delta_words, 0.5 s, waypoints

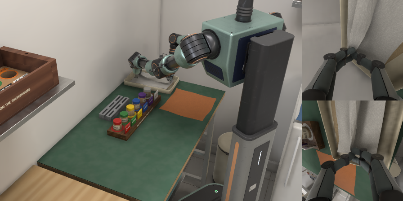R 125 1055 1904, -17 90 -40, 34 44 83, 0, tips 0 -4 142, 12 6 145, -12 4 145. L -60 1056 1979, 3 70 71, -21 70 -68, 0, tips 0 6 143, 12 -2 145, -12 -5 145. Base. Camera 1106, 1 54 84, 100 -2 0

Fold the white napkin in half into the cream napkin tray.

R left 1 up 1 near 3 tipnear 2 cw 1 tipleft 1t500516491i500485493m500488494 L left 1 near 2 tipnear 1 cw 1t500486492i500511494m500514493 B500500500
